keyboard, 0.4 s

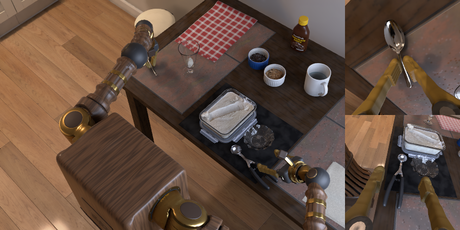R 210 1373 792, -54 54 64, 77 1 64, 66. L -230 1498 1385, 0 100 0, 89 0 45, 5. Camera 2277, -7 80 59, 100 9 0

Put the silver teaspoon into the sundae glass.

R> s1 L> d17 r78 s17 k4 q6 l3 x5
